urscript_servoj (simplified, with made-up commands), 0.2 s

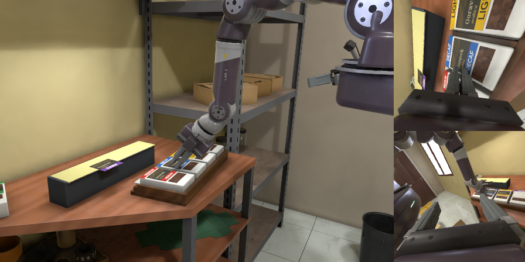R joints 15 -9 94 94 -93 -82 -167, 280 -20 328, 22 96 -14, 95 -25 -21, 94. L joints 10 65 28 83 21 -34 88, 527 320 73, 53 30 -79, -68 -41 -61, 9. Torso joints 871. Camera -241 852 439, 75 -60 -28, -61 -79 3
right: servoj([0.2675, -0.1527, 1.6334, 1.6456, -1.6148, -1.4280, -2.9125])
right: rq_move(0)
left: servoj([0.1803, 1.1330, 0.4912, 1.4459, 0.3717, -0.5867, 1.5434])
left: rq_move(230)
set_torso([0.871])

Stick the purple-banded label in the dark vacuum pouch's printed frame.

right: servoj([0.2682, -0.1543, 1.6329, 1.6479, -1.6156, -1.4282, -2.9129])
left: servoj([0.1826, 1.0921, 0.4991, 1.4771, 0.3729, -0.5983, 1.5385])
left: rq_move(228)
